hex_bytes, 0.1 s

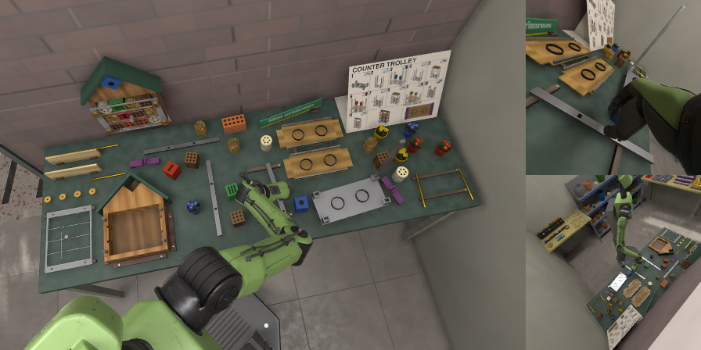R 58 1303 459, 12 99 6, 94 -13 30, 29, tips 15 25 124, 23 69 126, 6 69 125, -10 40 66. Base. Camera 1381, -1 92 38, 100 1 0

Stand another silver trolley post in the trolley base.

7FF7F58828237F380AB1F800800800800800800800800800800800800800800800
